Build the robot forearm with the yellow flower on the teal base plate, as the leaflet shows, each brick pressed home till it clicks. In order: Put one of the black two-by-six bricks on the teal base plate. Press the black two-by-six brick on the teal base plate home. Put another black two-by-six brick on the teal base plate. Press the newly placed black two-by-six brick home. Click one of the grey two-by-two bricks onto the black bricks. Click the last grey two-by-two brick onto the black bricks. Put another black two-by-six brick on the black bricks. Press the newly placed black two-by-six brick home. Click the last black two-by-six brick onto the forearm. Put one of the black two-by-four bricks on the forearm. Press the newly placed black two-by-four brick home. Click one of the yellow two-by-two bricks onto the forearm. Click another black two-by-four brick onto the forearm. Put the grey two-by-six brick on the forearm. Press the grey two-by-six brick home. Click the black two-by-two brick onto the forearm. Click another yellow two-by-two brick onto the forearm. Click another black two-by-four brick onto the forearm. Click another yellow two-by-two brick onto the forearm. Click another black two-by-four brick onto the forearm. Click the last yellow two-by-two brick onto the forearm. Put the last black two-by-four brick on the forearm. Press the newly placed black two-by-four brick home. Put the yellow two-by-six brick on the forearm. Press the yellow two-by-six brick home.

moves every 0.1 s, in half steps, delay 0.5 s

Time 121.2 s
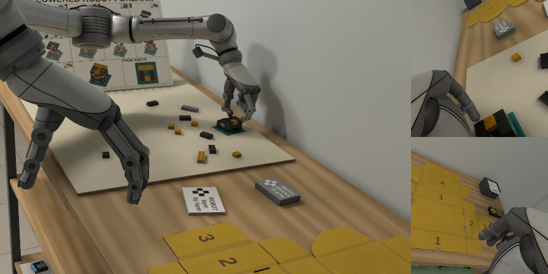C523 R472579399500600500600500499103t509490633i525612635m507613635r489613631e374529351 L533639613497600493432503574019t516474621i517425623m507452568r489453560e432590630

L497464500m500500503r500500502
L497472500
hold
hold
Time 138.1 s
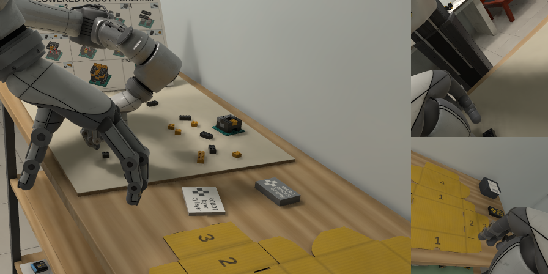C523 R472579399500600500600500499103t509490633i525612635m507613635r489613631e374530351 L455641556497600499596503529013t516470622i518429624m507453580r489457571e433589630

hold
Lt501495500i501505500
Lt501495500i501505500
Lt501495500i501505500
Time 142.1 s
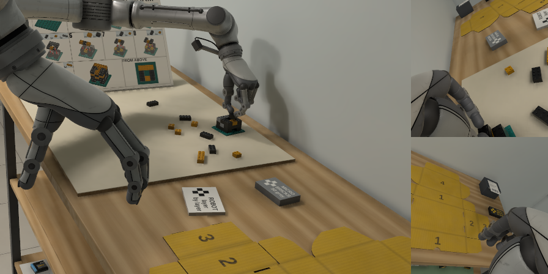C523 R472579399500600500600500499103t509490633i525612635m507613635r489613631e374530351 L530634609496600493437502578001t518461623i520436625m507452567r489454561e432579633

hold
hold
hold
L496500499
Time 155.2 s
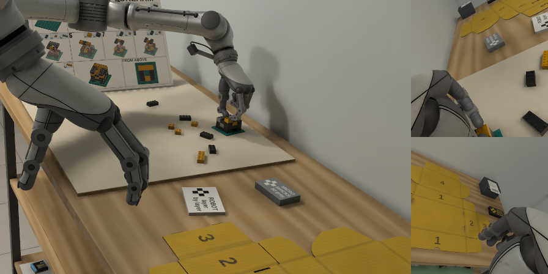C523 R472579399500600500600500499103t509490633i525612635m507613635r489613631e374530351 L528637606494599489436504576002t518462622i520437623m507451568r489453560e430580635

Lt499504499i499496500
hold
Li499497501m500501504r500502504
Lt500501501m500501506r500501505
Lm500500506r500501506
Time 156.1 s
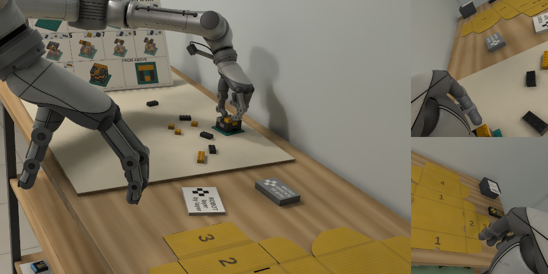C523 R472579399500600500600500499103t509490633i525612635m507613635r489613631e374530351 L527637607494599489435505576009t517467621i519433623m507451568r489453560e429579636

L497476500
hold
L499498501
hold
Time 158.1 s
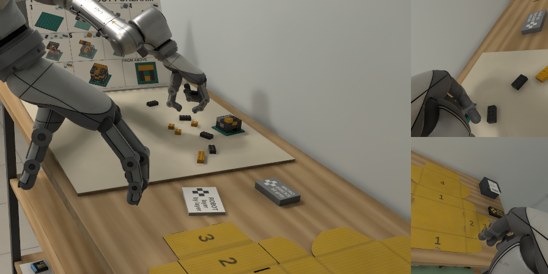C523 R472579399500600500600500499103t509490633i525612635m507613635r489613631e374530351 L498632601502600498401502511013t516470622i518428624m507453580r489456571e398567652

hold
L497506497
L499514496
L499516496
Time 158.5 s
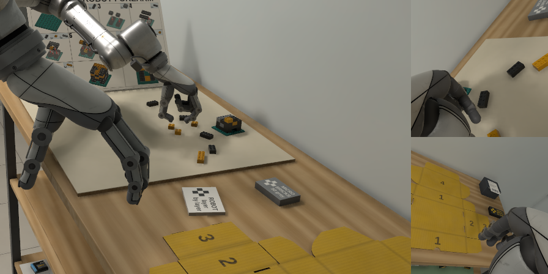C523 R472579399500600500600500499103t509490633i525612635m507613635r489613631e374530351 L495639600502600500400502502013t516470622i518428624m507453580r489456571e397572652

L499514496
L497514497
L497514500
L499510501
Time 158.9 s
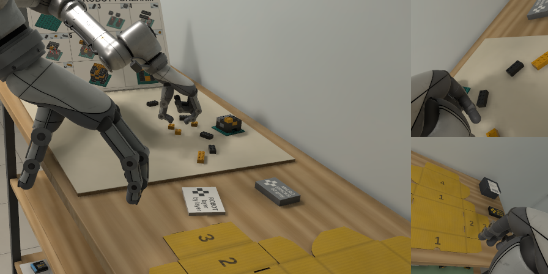C523 R472579399500600500600500499103t509490633i525612635m507613635r489613631e374530351 L495640600502600500400502502013t516470622i518428624m507453580r489456571e397573652

L499506501t500498500i500502500
Lt501495500i501505500
hold
Lt501495500i501505500
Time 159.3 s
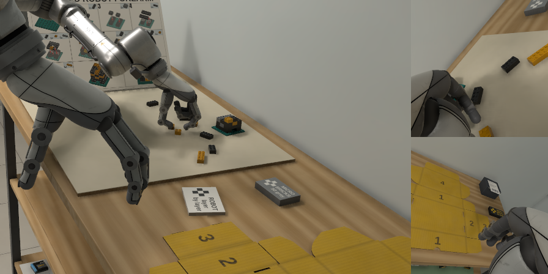C523 R472579399500600500600500499103t509490633i525612635m507613635r489613631e374530351 L495643599502600500400502502013t516470622i518428624m507453580r489456571e397576652

Lt501495500i500505500
Lt501495500i500505500
Lt501495500i500505500
Lt500498499i500502499
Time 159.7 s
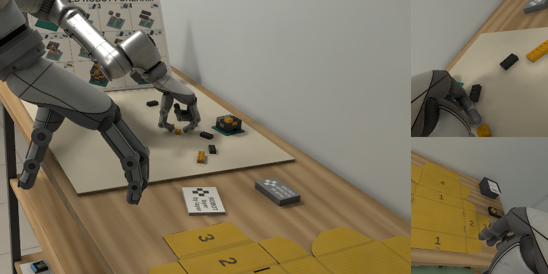C523 R472579399500600500600500499103t509490633i525612635m507613635r489613631e374530351 L495645599502600500400502502009t517467623i518431624m507453580r489456571e397577652

Lt500496498i501504497m500500499r500500499
Lt500495498i501505497m500500497r500500497
L499498499t500494498i501505498m500500496
L499484499t501493498i501506498r500500497
L500468500500502500500t501493498m500500497r500500497
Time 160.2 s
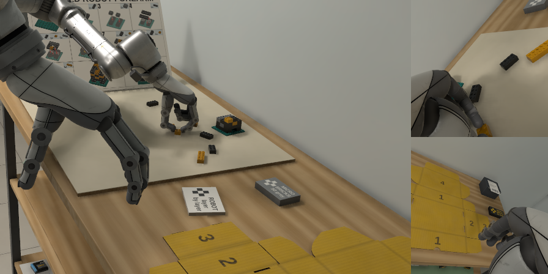C523 R472579399500600500600500499103t509490633i525612635m507613635r489613631e374530351 L495644599502600500400502502002t517462623i518436624m507453580r489456571e397577652

L503446503500514500500t500492497i501508496m500500497r500500497
L514430505497528500500
L543438516496544501500t501492497m500500497r500499497
L573458525494558503500
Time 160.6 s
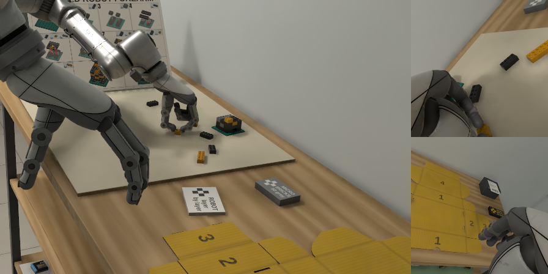C523 R472579399500600500600500499103t509490633i525612635m507613635r489613631e374530351 L495644599502600500400502502001t518462622i519436624m507453577r489456569e397577652

L590476531494562503500t501492497i502509496m500500497r500499497
L593490531496562501500
L590496528496558501500t501492497m500499497r500499497
L584498525496554501500
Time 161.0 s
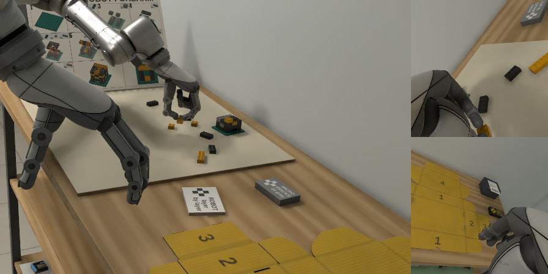C523 R472579399500600500600500499103t509490633i525612635m507613635r489613631e374530351 L496634600502600499401502512001t518462622i519436624m507453574r489456566e397568653

L570504520497540500500
L555512517500524500500
L538512515501512499500
L524510509
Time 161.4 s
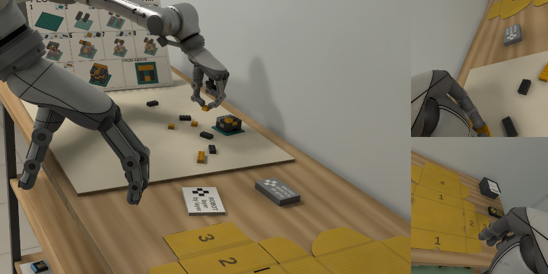C523 R472579399500600500600500499103t509490633i525612635m507613635r489613631e374530351 L512629605499600496413501548001t518462622i519436624m507453571r489455563e411566648

L510506507
hold
hold
hold
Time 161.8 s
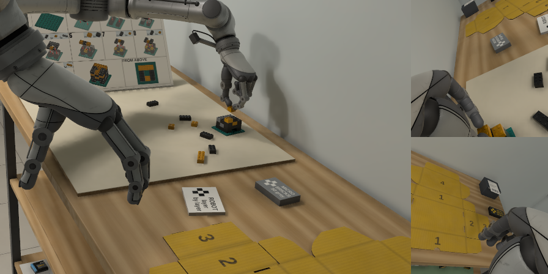C523 R472579399500600500600500499103t509490633i525612635m507613635r489613631e374530351 L530630610496600493436502577001t518462622i519436624m507452569r489454560e431574635

L499502501496492501500
L499506504493484504500
L499512504494488503500
L497516503
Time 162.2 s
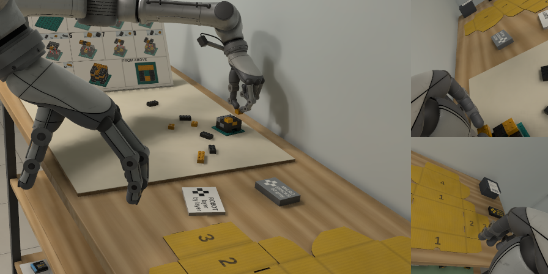C523 R472579399500600500600500499103t509490633i525612635m507613635r489613631e374530351 L534632612496600493437503578001t518462622i519436624m507452569r489454560e436575631

L497514500
L497510497
L496504496
L494500497
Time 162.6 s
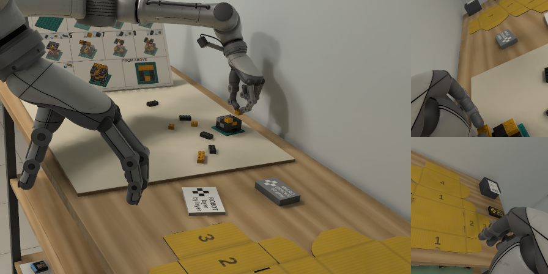C523 R472579399500600500600500499103t509490633i525612635m507613635r489613631e374530351 L534632612495599491433503574001t518462622i519436624m507452569r489454560e435576632

L494500497
hold
hold
hold
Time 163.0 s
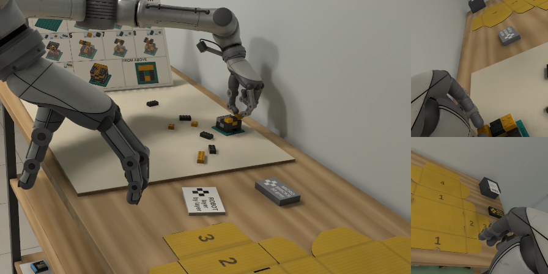C523 R472579399500600500600500499103t509490633i525612635m507613635r489613631e374530351 L534636612495599490431504573001t518462622i519436624m507452569r489454560e435578631

L499500499500504500500
L500500497500508500500
hold
hold
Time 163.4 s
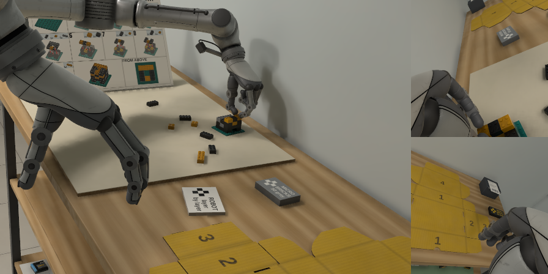C523 R472579399500600500600500499103t509490633i525612635m507613635r489613631e374530351 L534636612495599490431504573001t518462622i519436624m507452569r489454560e434578632

L499500499500502500500
hold
hold
hold
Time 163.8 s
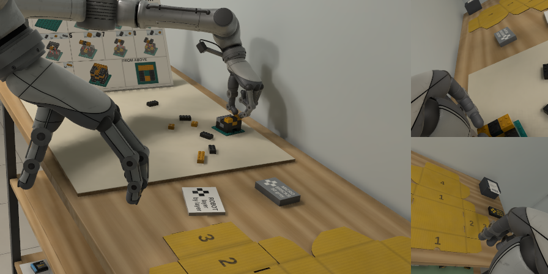C523 R472579399500600500600500499103t509490633i525612635m507613635r489613631e374530351 L534636611494599490434504575001t518462622i519437624m507452569r489454560e435578631

L501502499500502500500
hold
L500500500
L497500500
L496500499
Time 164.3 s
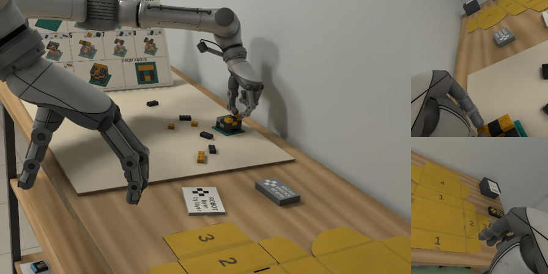C523 R472579399500600500600500499103t509490633i525612635m507613635r489613631e374530351 L534636611494599490434504575001t518462622i519437624m507452569r489454560e436578630

hold
L497500500
hold
hold
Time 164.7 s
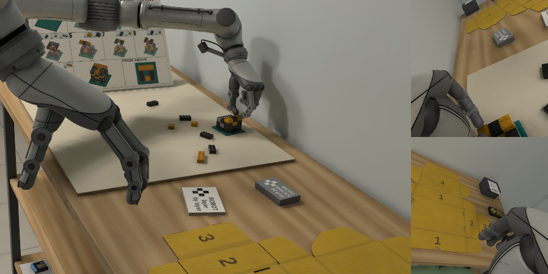C523 R472579399500600500600500499103t509490633i525612635m507613635r489613631e374530351 L534636611494599490435504576002t518462622i519437624m507452569r489454560e437578630

L499508501t503485494i502514493r500499501
L499516501t504476490i504521488m500500501e508504491
L497522500504500496500t504473488i505524485m500499500e496502501
L497528500507500493500t504473488r500500499e492512506
L499528501497500503500t503473488m500499499e512518487
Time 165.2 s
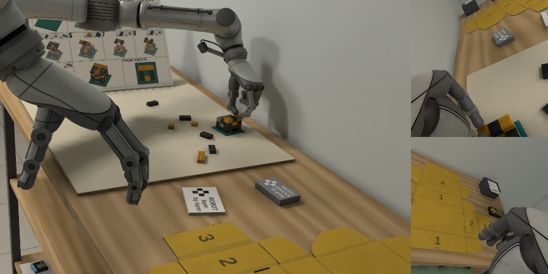C523 R472579399500600500600500499103t509490633i525612635m507613635r489613631e374530351 L534636611494599490435504576002t518462622i519437624m507452569r489454560e437578630

L501528504488500516500t503473488e533512463
L500528503496500507500t503473488
L497522500508500494500t503472488i505524486
L496516501506500494500t503472488
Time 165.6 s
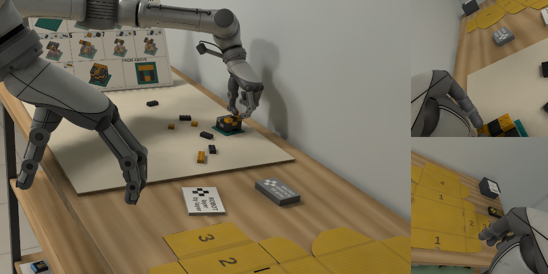C523 R472579399500600500600500499103t509490633i525612635m507613635r489613631e374530351 L534636611497600492435504576002t518463622i519437623m507452569r489453561e436578630

L497510503497500503500t503472488
L497504503496498504500t503472488
L499498501t502479492i503518490
L496498501500498500500t501493498i501507497
